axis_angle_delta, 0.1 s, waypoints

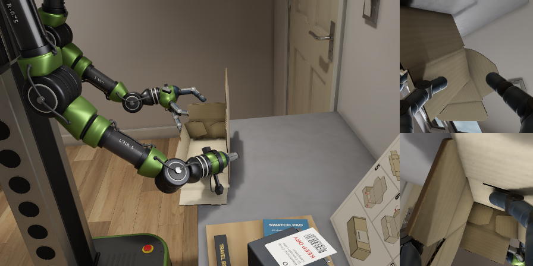R 492 -99 818, 34 81 -47, -90 14 -40, 65, tips 0 -21 147, 12 35 147, -12 87 140. L 421 156 887, 87 -43 -23, 49 73 47, 82, tips 0 32 145, 12 -104 128, -12 -30 147. Base. Camera 454 -1041 1423, -3 88 -47, 100 -2 -9

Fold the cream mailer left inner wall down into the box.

right position: -0.2 0.1 -0.6; rotation: -0.41 -0.91 0.06 1.9; gripper: 6.8; thumb: 0.0 0.1 -0.1; index: 0.0 0.8 -0.3; middle: 0.0 0.2 0.0
left position: 0.5 -2.5 -0.5; rotation: -0.15 0.80 -0.57 4.4; gripper: 8.2; thumb: 0.0 0.0 0.0; index: 0.0 0.3 0.3; middle: 0.0 -0.3 0.1
base: 0.0 0.0 0.0
